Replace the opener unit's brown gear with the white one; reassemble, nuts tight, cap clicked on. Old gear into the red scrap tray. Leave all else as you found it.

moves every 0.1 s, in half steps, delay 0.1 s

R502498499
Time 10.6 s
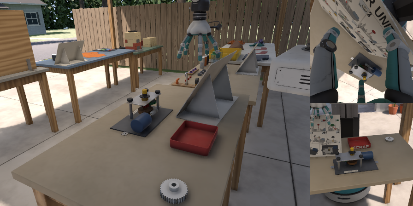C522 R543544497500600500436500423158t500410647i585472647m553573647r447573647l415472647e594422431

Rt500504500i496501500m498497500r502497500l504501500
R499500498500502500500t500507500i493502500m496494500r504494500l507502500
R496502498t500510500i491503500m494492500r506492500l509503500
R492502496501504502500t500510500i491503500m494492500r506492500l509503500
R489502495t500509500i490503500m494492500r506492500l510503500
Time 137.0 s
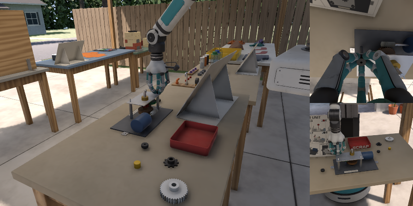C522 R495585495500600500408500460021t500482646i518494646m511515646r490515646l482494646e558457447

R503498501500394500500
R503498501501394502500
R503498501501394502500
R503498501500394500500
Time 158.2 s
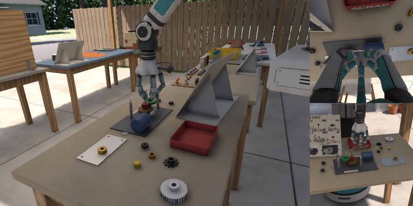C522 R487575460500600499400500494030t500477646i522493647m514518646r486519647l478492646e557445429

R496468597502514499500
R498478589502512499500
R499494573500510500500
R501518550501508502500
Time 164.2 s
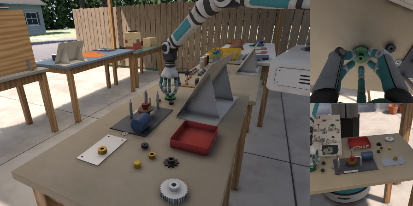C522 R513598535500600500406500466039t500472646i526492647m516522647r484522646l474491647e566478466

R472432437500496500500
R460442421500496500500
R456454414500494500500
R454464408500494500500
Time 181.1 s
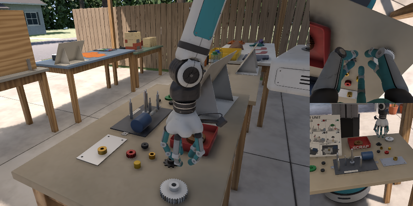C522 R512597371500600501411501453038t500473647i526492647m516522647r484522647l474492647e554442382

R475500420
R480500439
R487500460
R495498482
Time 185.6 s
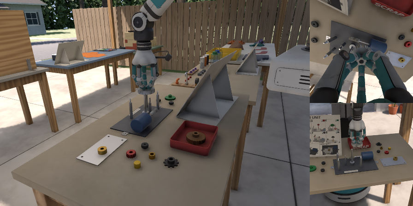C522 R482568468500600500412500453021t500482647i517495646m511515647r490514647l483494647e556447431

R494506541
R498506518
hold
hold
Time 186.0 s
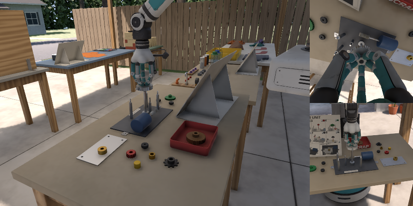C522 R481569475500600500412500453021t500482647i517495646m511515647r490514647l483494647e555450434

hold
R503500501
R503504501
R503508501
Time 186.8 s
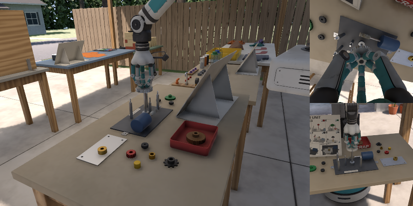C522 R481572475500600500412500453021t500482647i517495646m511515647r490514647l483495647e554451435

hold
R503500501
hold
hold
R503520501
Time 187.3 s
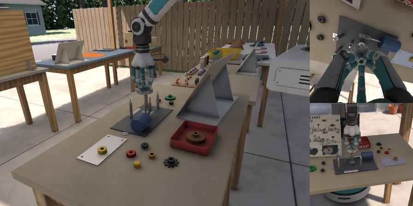C522 R481573475500600500412500453021t500482647i517495646m511515647r490514647l483495647e554452435

R503544501
R503556501
R503554501i482506490m489482488r510483488
R504552499
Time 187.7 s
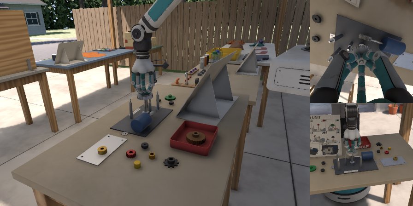C522 R481583475500600500412500453021t500482647i517495646m511515647r490514647l483495647e551458437

R503552498
R502552499
R503550501
R503536501
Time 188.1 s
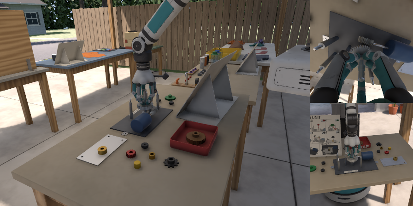C522 R481594475500600500412500453020t500482647i517495647m512515647r490514647l483495647e548465438

R503518501
R503504501
hold
hold
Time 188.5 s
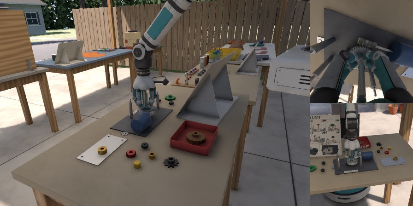C522 R481598475500600500412500453020t500482647i517495647m512515647r490514647l483495647e547467439

R503498501
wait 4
Ri482506489m488483488r509483489l517509489
hold
hold
Rt500510495i487504493m491488492r506488493l512506493
Rt500503499i496501498m497496498r502496498l504502498
Rt500499500i501500500m501500500r500501500l499500500
Rm501500500
Rt500499500i501500500m501500500r500500499
Rm501501500r499500500l499500500
Rt500497499i503499499m502503499r498502499l497499499
Rt500494499i505498499m503505499r495505499l493498499
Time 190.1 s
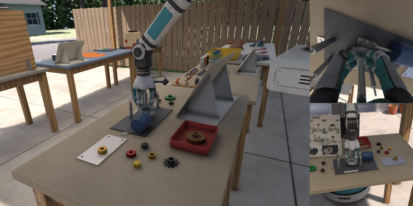C522 R481598475500600500412500453025t500479647i520494647m513517647r489516647l481494647e547467439

Rm503505499r496505499
Rt500498500i503499500m501503500r498503500l496499500
R503494501t500499500i502499500m501502500r498502500l498499500
R503484501t500497500i503499500m501502500r498503500l497499500
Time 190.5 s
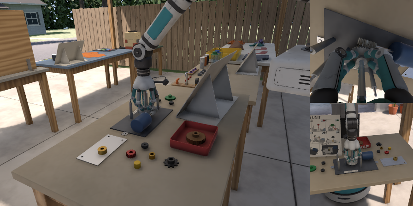C522 R481598475500600500412500453036t500474646i524492646m515521646r485521646l475492646e547466439

R504468499
R504442499
R504422499
R503412501
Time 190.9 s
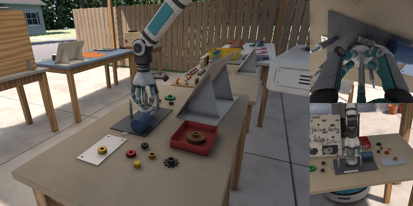C522 R481589475500600500412500453041t500471646i527492646m516523646r483523646l473491646e550459437

R502414499
R502428492
R501448480
R499478457
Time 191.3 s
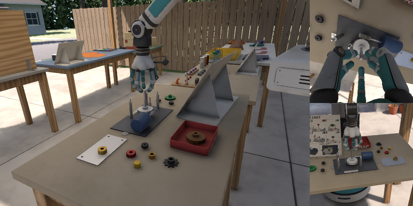C522 R481573474500600500412500453041t500471646i527491646m517523646r483523646l473491646e554450434

R495500433
R492518411
R493530401
R493536398
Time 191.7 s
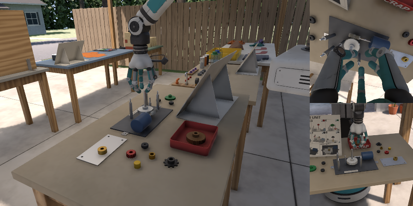C522 R479574459500600500412500453041t500471646i527491646m517523646r483523646l473491646e552448426

R493536398
R493538398
R492538396
R492536396
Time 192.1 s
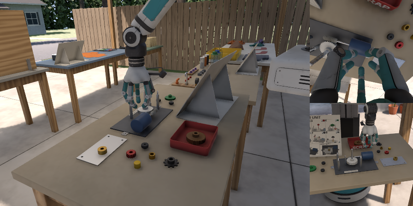C522 R477583437500600501412501453041t500471646i527491646m517523646r483523646l473491646e548450416

R493536398
R493538398
R493538401
R493540408
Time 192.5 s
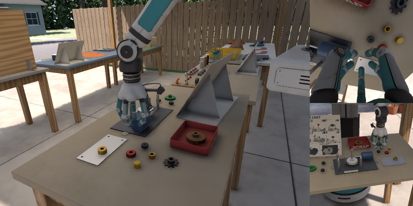C522 R474591415500600501412501453041t500471646i527491646m517523646r483523646l473491646e543455406

R495540421
R496536445
R499528470
R502514489
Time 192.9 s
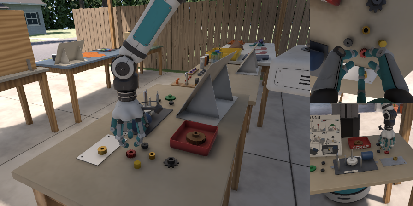C522 R472600400500600501412501453041t500471646i527491646m517523646r483523646l473491646e539461399

hold
hold
R504506499
R503518498
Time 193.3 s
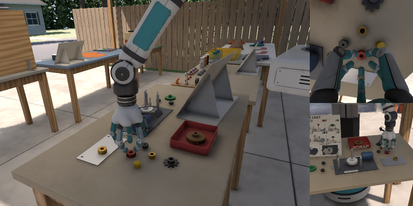C522 R473602399500600500412500453041t500471646i527491646m517523646r483523646l473491646e539461399

R502526499
R503526501t500501500m500499500l501500500
R506522501t500504500i496501500m498497500r502497500l504501500
R503514501
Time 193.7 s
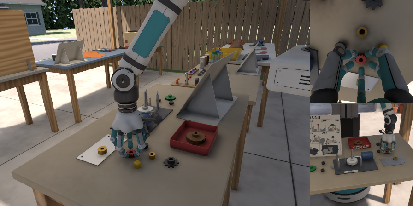C522 R473607399500600500412500453040t500472646i526492646m516522646r483523646l474491646e537465399

R503506501t500504500m497497500l504502500
Rt500504500i496501500m497497500r502497500l504502500
Rt500504500i496501500m497497500r502497500l504502500
Rt500504500m498496500r502497500l505501500
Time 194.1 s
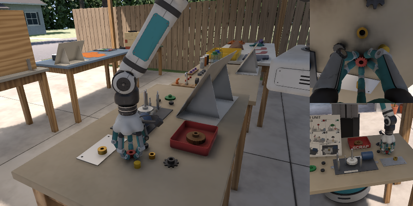C522 R473609399500600500412500453030t500478646i522493646m513519646r486519646l478493647e537466399

Rt500504500i496501500m497496500r502497500l505501500
Rt500499500i496501500m501500500r500500501l500500499
Rt500503498i496501498m497496497r502497498l505502497
Rt500508495i490504494m493490493r507491494l512504493
Rt500511494i486505491m490486491r510487491l517505491
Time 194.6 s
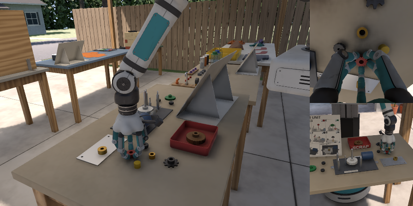C522 R473609399500600500412500453027t500479646i519493647m513517646r487518646l479493647e537466399

Rt500510495
Rm491488493r508488493
hold
Ri487504493
R503496501l515506492
R503484501
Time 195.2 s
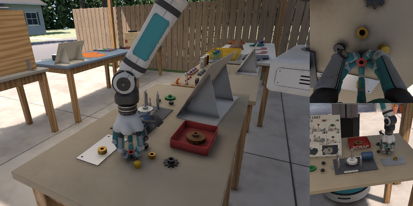C522 R473609399500600500412500453025t500480645i518494645m512516646r488518646l480493646e537466399

R502470503
R503452512
R506442527
R509440552i487505493m490487492r508487493l517506491
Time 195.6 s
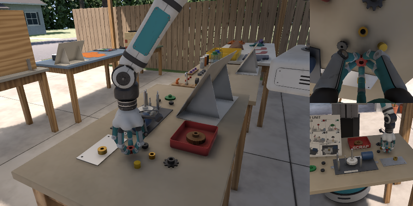C522 R473601401500600500412500453025t500480645i518494645m512516646r488518646l480494646e540460400

R510444575
R512450591t500510495i486505492m490487491r508487492
R512456596t500511495m489486491r508486492
R512460596l518506490
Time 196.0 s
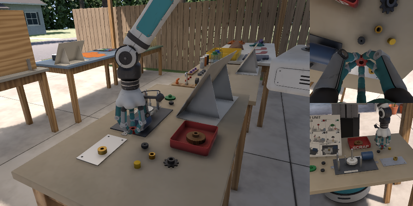C522 R475590417500600500412500453025t500480645i518494645m512516646r488518646l480494646e545452410

R512460596i485506492
R512460599
R513462597
R513462597
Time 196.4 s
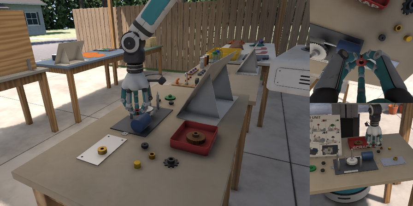C522 R477582438500600500412500453025t500481646i518494646m512516646r487517646l480493646e549449419

R513462597
R512462599
R512464596
R513470590
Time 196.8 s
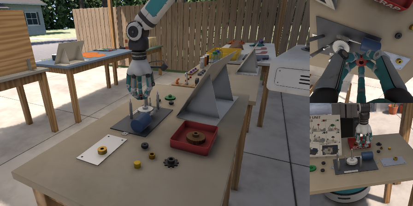C522 R479575459500600500412500453025t500481646i518494646m512516646r487517646l480493646e553448428

R511478580
R509492559i485504491r509486491l518507489
R506504537
R504506517
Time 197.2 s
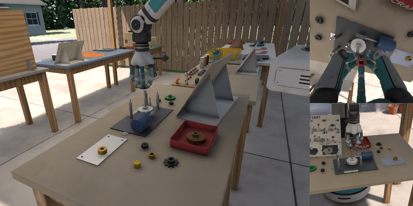C522 R481572474500600500412500453025t500481646i518494646m512516646r487517646l480493646e554451434

hold
hold
hold
R503498501
R504502502
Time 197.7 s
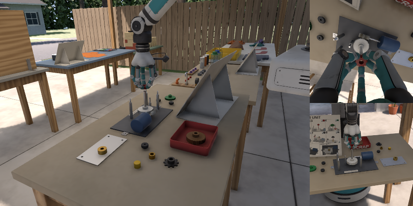C522 R481573475500600500412500453025t500481646i518494645m512516646r488517646l480493646e554451434

R504508502
R503510501
R503510501
R503508501
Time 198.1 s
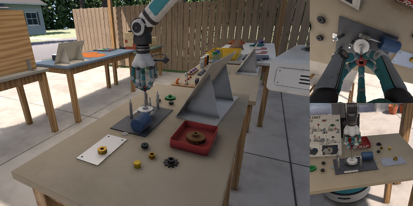C522 R481575475500600500412500453025t500481646i518494645m512516646r488517646l480493646e554452435

R503508501i486505492l518508489
R503508501
hold
hold
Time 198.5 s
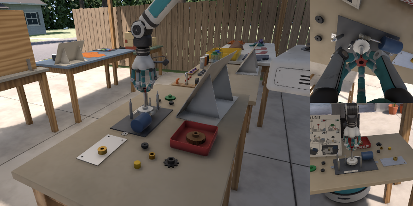C522 R481577475500600500412500453025t500481646i518494645m512516646r488517646l480494646e553453435

hold
R504520499
R503542501
R503552501
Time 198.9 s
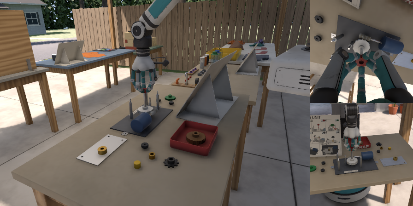C522 R481580475500600500412500453025t500481646i518494645m512516646r488518646l480494646e552456436

R503550501
R503550501
R502548499
R502534499
